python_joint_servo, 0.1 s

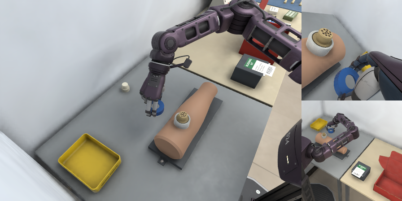R joints 102 34 -104 91 127 -55 -48, 488 -18 892, -1 0 -100, -6 100 0, 51, tips 12 6 104, 20 69 105, 5 70 105, -8 36 47, -18 35 43. Torso joints 536. Camera 338 332 1368, 28 -59 -76, -90 -43 0
arm.servo_j([1.787, 0.592, -1.818, 1.596, 2.223, -0.962, -0.840])
arm.gripper.move(0.051)
arm.move_thumb(0.012, 0.006, 0.104)
arm.move_index(0.020, 0.069, 0.105)
arm.move_middle(0.005, 0.070, 0.105)
arm.move_ring(-0.008, 0.036, 0.047)
arm.move_little(-0.018, 0.035, 0.043)
torso.move(0.536)

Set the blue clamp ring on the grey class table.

arm.servo_j([1.672, 0.546, -1.837, 1.455, 2.215, -0.935, -0.972])
arm.gripper.move(0.036)
arm.move_thumb(0.013, 0.024, 0.103)
arm.move_index(0.019, 0.060, 0.104)
arm.move_middle(0.005, 0.061, 0.103)
arm.move_ring(-0.009, 0.035, 0.047)
torso.move(0.538)
